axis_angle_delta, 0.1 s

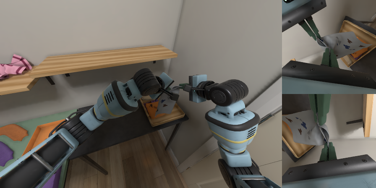R 572 -217 298, 83 26 -50, 49 13 86, 3. L 555 -137 293, 57 -57 -60, -21 60 -77, 3. Base. Head 0 42. Camera 180 -2 597, 74 0 -67, 0 -100 0

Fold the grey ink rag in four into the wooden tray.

right position: 0.0 0.2 0.1; rotation: -0.86 -0.08 -0.50 0.2; gripper: 0.4
left position: 0.0 0.2 0.1; rotation: -0.80 -0.43 -0.42 0.2; gripper: 0.4
base: 0.0 -0.1 -1.4
